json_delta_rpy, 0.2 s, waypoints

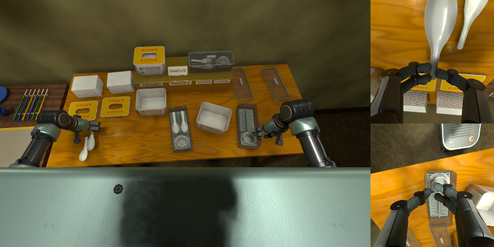R 365 -360 146, -1 0 -100, 8 100 0, 5, tips 0 -11 145, 12 11 147, -12 11 147. L 425 465 91, 26 -3 -97, -7 100 -5, 5, tips 0 13 130, 12 -9 131, -12 -8 131. Base. Head 0 65. Camera 113 0 834, 42 0 -91, 0 -100 0

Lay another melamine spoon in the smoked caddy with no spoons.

{"right": {"position": {"x": -0.3, "y": 0.4, "z": 0.2}, "thumb": {"thumb_x": 0.0, "thumb_y": -0.1, "thumb_z": 0.0}, "index": {"index_x": 0.0, "index_y": 0.1, "index_z": 0.0}, "middle": {"middle_x": 0.0, "middle_y": 0.1, "middle_z": 0.0}}, "left": {"position": {"x": 19.9, "y": -56.0, "z": 19.1}, "rotation": {"roll": -1.0, "pitch": -4.2, "yaw": -1.9}, "grip": 0.00, "thumb": {"thumb_x": 0.0, "thumb_y": -2.1, "thumb_z": -1.7}, "index": {"index_x": 0.0, "index_y": 2.2, "index_z": -1.2}, "middle": {"middle_x": 0.0, "middle_y": 1.4, "middle_z": -1.1}}, "base": {"forward": 0.0, "left": 0.2, "turn_left": 0.0}}
